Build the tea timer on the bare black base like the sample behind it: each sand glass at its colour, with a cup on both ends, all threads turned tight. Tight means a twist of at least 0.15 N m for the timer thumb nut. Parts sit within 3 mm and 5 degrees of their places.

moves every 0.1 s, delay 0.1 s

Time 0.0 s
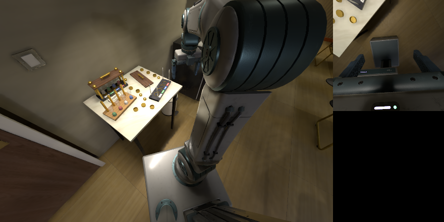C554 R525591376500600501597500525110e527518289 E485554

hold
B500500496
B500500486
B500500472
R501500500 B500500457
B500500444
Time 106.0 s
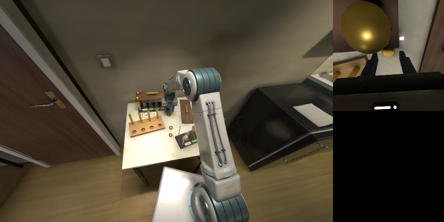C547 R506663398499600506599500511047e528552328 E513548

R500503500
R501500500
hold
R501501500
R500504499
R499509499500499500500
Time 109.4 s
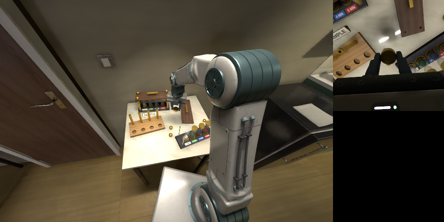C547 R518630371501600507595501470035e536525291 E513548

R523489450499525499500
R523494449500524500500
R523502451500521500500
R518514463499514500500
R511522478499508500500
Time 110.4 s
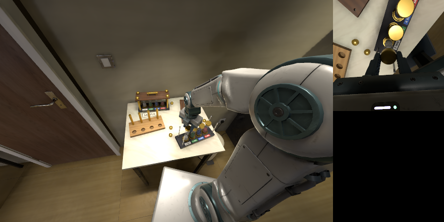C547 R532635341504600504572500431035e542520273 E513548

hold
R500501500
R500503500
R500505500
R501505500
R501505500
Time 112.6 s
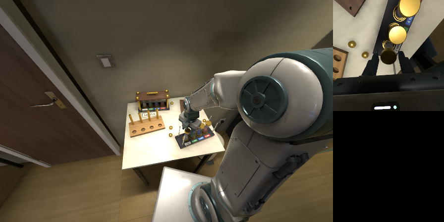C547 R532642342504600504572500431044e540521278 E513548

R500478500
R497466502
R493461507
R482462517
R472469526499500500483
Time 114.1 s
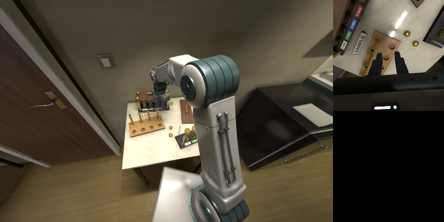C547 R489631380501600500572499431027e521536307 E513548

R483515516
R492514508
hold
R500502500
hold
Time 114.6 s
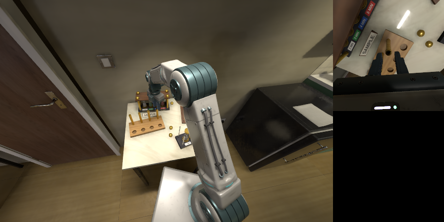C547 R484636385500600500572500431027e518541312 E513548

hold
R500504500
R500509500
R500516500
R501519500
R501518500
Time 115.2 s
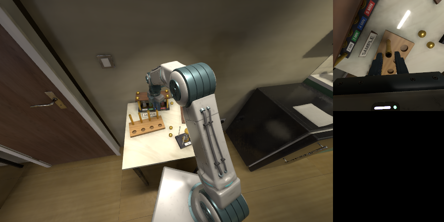C547 R484641385500600500572500431027e517543314 E513548

R500515500
R500510500
R500506500
hold
hold
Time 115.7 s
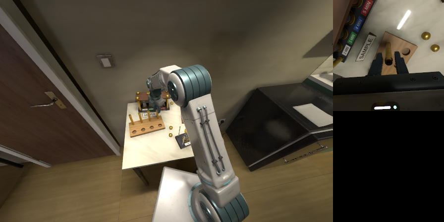C547 R484647385500600500572500431027e516544316 E513548

R500499500500500500485
hold
hold
hold
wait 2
R500490500
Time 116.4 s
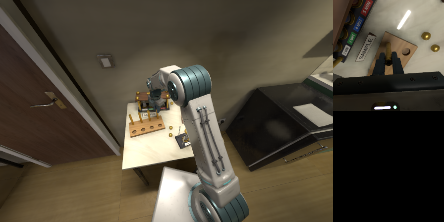C547 R484647385500600500572500431014e516544316 E513548

R501479499
R502467498
R506460494500501500500
R513458487500504500500
R521460478500506500500
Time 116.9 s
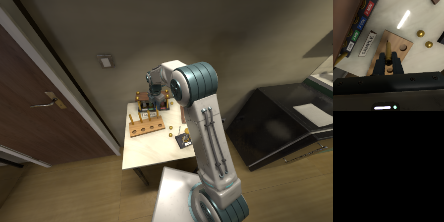C547 R485635384500600500572500431014e518540311 E513548

R527466471500508500500
R529470468500510500500
R531473466500512500500
R532475466500513500500
R533476465500513500500
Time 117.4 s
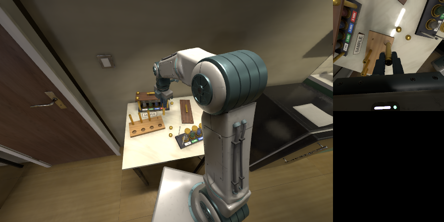C547 R500616368500600501558501419014e531525289 E513548

R532477465499512500500
R533478465499512500500
R532480466500511500500
R528486469500509499500
R522494476499506499500
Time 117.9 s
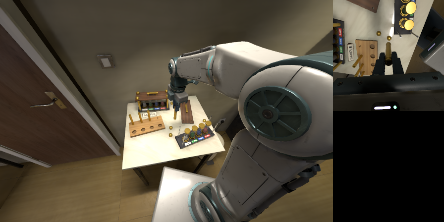C547 R516606350499600501540501408014e542519268 E513548

R512503487499503500500
R505507496
R501506499
hold
hold
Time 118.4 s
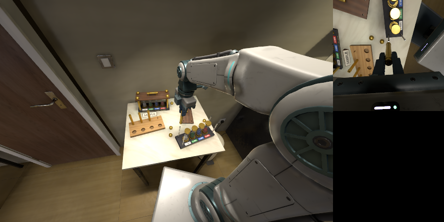C547 R521607345500600500536500407014e543519265 E513548

hold
R499506500
R500511500
R500514500
R500512499501500500500
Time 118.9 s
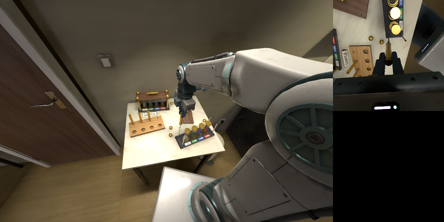C547 R521611345500600500537500407014e543519267 E513548

R500510500
R500507500
R500506500
R500507500
R500511499
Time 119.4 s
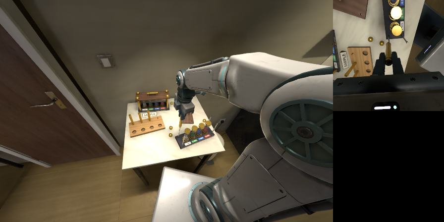C547 R521615345500600501537501407014e542519267 E513548

R500517500
R500525500
R500532500
R500538500
R500539500
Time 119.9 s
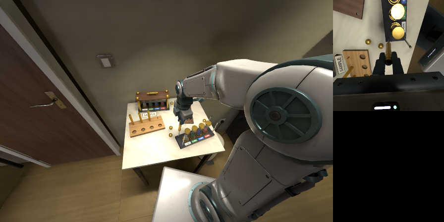C547 R521627345500600501536501407014e540520273 E513548

R501536500
R501532499
R500525499
R500518500
R500511500
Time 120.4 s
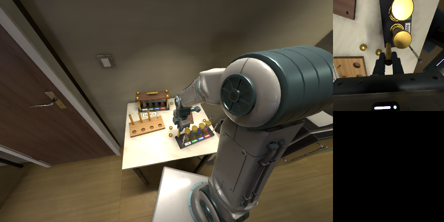C547 R521645345500600501536501407014e535523285 E513548

R501507500500500501510
hold
R500500500500500500500
hold
hold
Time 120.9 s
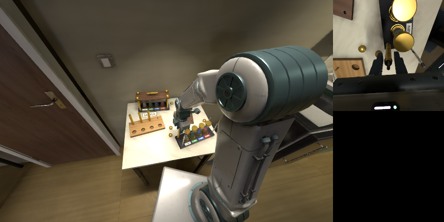C547 R521647345499600501536501407024e535524286 E513548

hold
R501490500
R500478500
R499464501
R495457503
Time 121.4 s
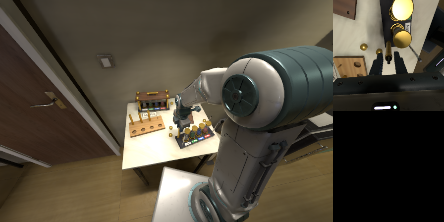C547 R521638345499600501537501407024e537522281 E513548

R484456511
R472462519500499500503
R462476527499498500500
R456489531499498500500
R453500532500498499500
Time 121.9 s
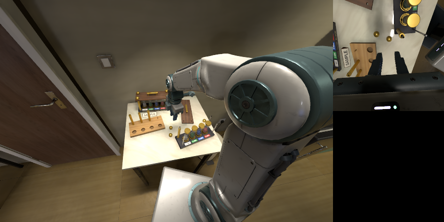C547 R506622355499600500538500408027e534523283 E513548

R452504532500497500500
R453506532500497500500
R454507533500497500500
R454510532
R455514531501498501500
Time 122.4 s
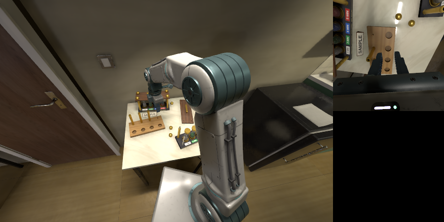C547 R481625372501600500543499410027e520533301 E513548

R463519525
R473523519500499500500
R486522510500499500500
R494518504
R499509500
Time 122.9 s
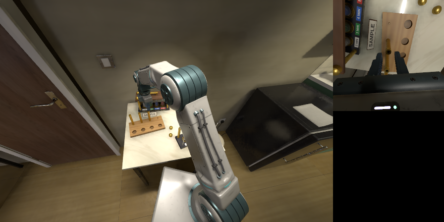C547 R469636380500600500544499410027e511543311 E513548

hold
hold
hold
hold
R501504500
R501509500
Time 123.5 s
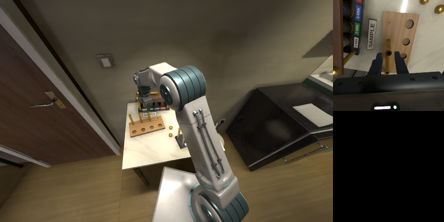C547 R469637380500600500544500410027e511543311 E513548

R500516500
R500519500
R500519499
R500515500
R500509500
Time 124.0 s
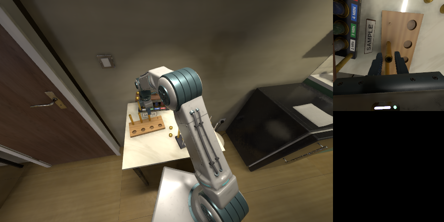C547 R469645380500600500544500410027e509546314 E513548

R500505500
hold
hold
R500500500500500500485
hold
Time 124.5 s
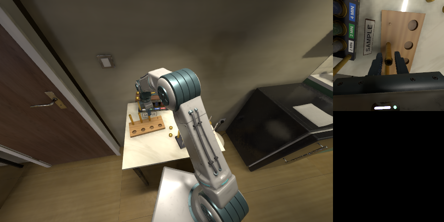C547 R469647380500600500544500410015e509546314 E513548

hold
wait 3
R501489500
R501477500
R504464497
R509458492
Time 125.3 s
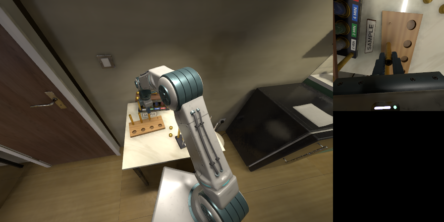C547 R470639380500600500544500410015e511543311 E513548

R519458483
R530462475
R537469469
R540474466
R541478465
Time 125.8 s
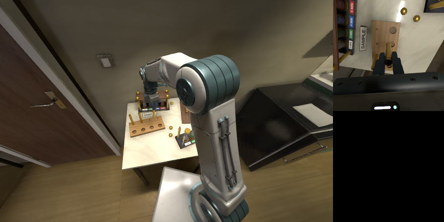C547 R484621367500600500544500410015e523529295 E513548

R541480464
R542481464
R542480464
R541480464
R541481464
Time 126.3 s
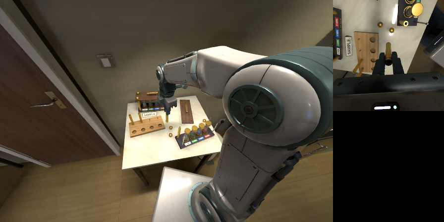C547 R504612350500600500544500410015e535521278 E513548

R542482464
R542483465
R536490469
R528497476
R516504487
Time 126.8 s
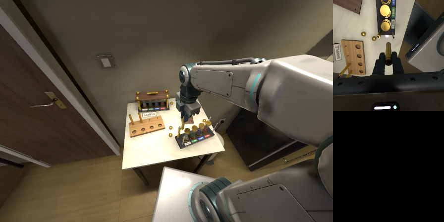C547 R525605332500600500544500410015e548519252 E513548

R506508496
R501507500
hold
hold
hold
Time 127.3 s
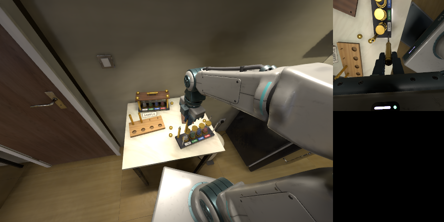C547 R526607331500600500544500410015e549519251 E513548

R500506500
R500511499501500500500
R500514499
R500512500
R500510500
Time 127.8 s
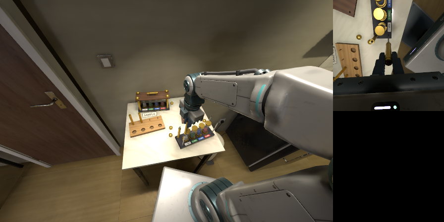C547 R526611331500600501544501410015e548519252 E513548

R500508500
R500506500
R500507500
R500511500
R500517500
